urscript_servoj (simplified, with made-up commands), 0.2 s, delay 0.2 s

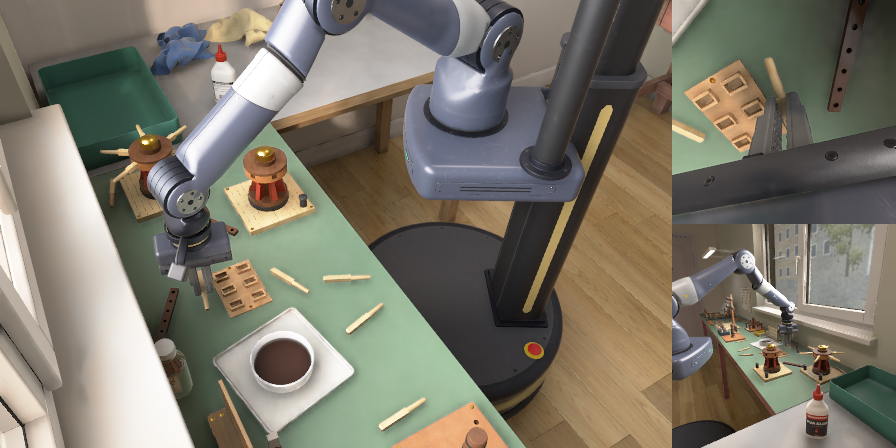R joints -37 69 56 0 55 109, 531 355 48, 0 0 -100, 95 31 0, 8. Torso joints 464. Base. Camera 302 968 833, 1 -70 -72, -100 -2 1
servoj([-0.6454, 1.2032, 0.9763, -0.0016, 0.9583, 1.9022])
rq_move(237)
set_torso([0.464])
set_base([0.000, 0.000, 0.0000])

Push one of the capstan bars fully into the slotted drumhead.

servoj([-0.5707, 1.0615, 1.1863, 0.0005, 0.8888, 2.1295])
rq_move(255)
